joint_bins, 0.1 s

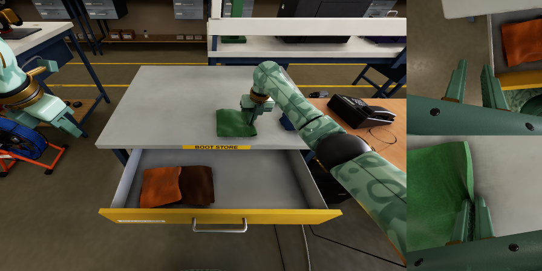R joints 75 14 -43 56 85 -122 67, 664 -197 816, 7 0 -100, 0 -100 0, 5. L joints 80 70 -51 120 130 -128 71, 469 346 965, 18 1 -98, -33 -94 -7, 20. Torso joints 231. Base. Head 0 49. Camera 192 0 1262, 66 0 -75, 0 -100 0

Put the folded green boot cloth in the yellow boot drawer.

129 128 129 130 132 123 132 0 128 128 128 128 128 128 128 47 128 128 128 128 128 128
